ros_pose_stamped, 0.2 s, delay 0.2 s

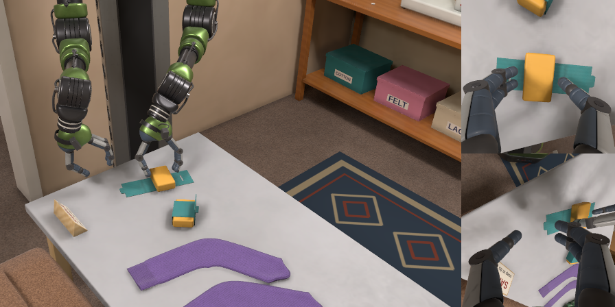R 555 -240 82, -2 42 -91, -4 90 42, 53, tips 0 -36 145, 12 34 146, -12 34 146. L 571 -63 45, 40 3 -92, 7 -100 0, 64, tips 0 41 145, 12 -40 147, -12 -40 146. Base. Camera 1815 -321 981, -77 29 -57, 33 94 4
right_pose: {position: {x: 0.5546, y: -0.2399, z: 0.0822}, orientation: {x: 0.021, y: -0.976, z: -0.217, w: 0.005}}
right_gripper: {position: 0.0530}
right_thumb: {thumb_x: 0.0000, thumb_y: -0.0356, thumb_z: 0.1452}
right_index: {index_x: 0.0115, index_y: 0.0345, index_z: 0.1464}
right_middle: {middle_x: -0.0115, middle_y: 0.0345, middle_z: 0.1464}
left_pose: {position: {x: 0.5706, y: -0.0626, z: 0.0447}, orientation: {x: -0.979, y: -0.033, z: -0.202, w: 0.006}}
left_gripper: {position: 0.0644}
left_thumb: {thumb_x: 0.0000, thumb_y: 0.0412, thumb_z: 0.1450}
left_index: {index_x: 0.0115, index_y: -0.0400, index_z: 0.1468}
left_middle: {middle_x: -0.0115, middle_y: -0.0405, middle_z: 0.1465}
base: {forward: 0.0000, left: 0.0000, turn_left: 0.000}

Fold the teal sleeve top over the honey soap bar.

right_pose: {position: {x: 0.5547, y: -0.2398, z: 0.0820}, orientation: {x: 0.021, y: -0.976, z: -0.217, w: 0.005}}
right_gripper: {position: 0.0529}
right_thumb: {thumb_x: 0.0000, thumb_y: -0.0353, thumb_z: 0.1453}
right_index: {index_x: 0.0115, index_y: 0.0349, index_z: 0.1461}
right_middle: {middle_x: -0.0115, middle_y: 0.0349, middle_z: 0.1461}
left_pose: {position: {x: 0.5708, y: -0.0628, z: 0.0556}, orientation: {x: -0.979, y: -0.034, z: -0.202, w: 0.007}}
left_gripper: {position: 0.0650}
left_thumb: {thumb_x: 0.0000, thumb_y: 0.0416, thumb_z: 0.1451}
left_index: {index_x: 0.0115, index_y: -0.0404, index_z: 0.1468}
left_middle: {middle_x: -0.0115, middle_y: -0.0414, middle_z: 0.1469}
base: {forward: 0.0002, left: 0.0001, turn_left: 0.000}
